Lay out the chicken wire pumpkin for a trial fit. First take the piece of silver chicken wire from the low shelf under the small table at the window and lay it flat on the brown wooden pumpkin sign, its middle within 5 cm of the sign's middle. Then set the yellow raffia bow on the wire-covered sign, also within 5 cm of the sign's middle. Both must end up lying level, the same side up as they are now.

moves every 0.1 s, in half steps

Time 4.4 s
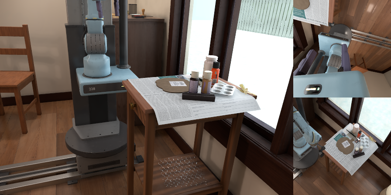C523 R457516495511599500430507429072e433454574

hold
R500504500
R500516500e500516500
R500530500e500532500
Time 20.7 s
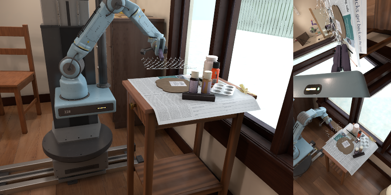C523 R524571554515541410493591540001e460501564

R535516402
R534516406
R528512422
R520510444
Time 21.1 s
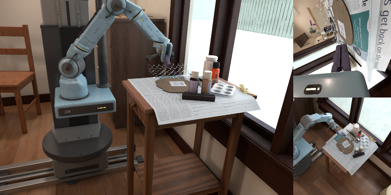C523 R532575531515541410493591540001e463503555

R510504472
hold
hold
hold
R500500500
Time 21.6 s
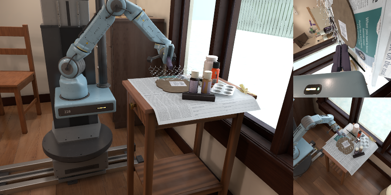C523 R533575527516540410493591540001e464504553

hold
R500510500
R500528500502500501500
R500536500
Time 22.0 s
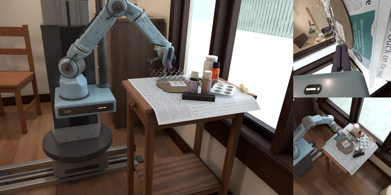C523 R533579527515541410493591541001e465505553

R500530500
R499520502
R500512500
R500508500
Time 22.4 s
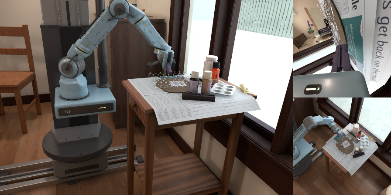C523 R533583527515541410493591541001e467507553

hold
hold
hold
R500500500500500500516
hold
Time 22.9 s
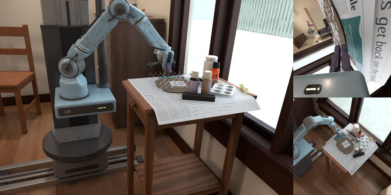C523 R533583527515541410493591541009e468507553

hold
hold
hold
hold
R498498512
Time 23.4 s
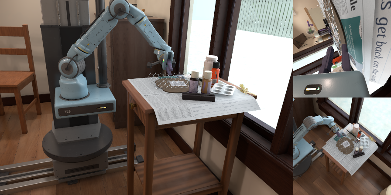C523 R533583527515541410493591541022e468507553

R493496531
R491492545501500498500
R493486546503502497500
R494466539506506492500
